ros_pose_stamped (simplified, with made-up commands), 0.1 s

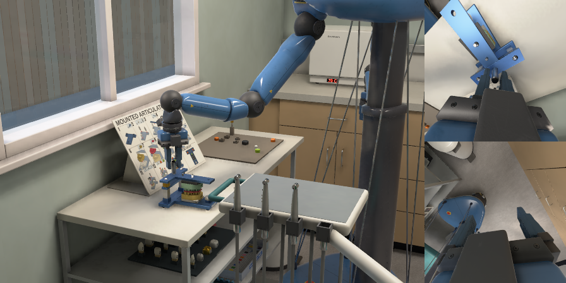R 319 -456 883, 0 0 -100, 0 -100 0, 94. L 144 777 934, 0 0 -100, 25 97 0, 25. Base. Camera -1419 1698 1563, 79 -55 -29, -57 -82 -1
right_pose: {position: {x: 0.3189, y: -0.4556, z: 0.8828}, orientation: {x: 1.000, y: 0.000, z: 0.000, w: 0.000}}
right_gripper: {position: 0.0940}
left_pose: {position: {x: 0.1442, y: 0.7767, z: 0.9341}, orientation: {x: -0.125, y: -0.992, z: 0.002, w: 0.001}}
left_gripper: {position: 0.0249}
base: {forward: 0.0000, left: 0.0000, turn_left: 0.000}

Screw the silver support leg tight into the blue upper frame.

left_pose: {position: {x: 0.1443, y: 0.7768, z: 0.9348}, orientation: {x: 0.102, y: -0.995, z: 0.002, w: 0.001}}
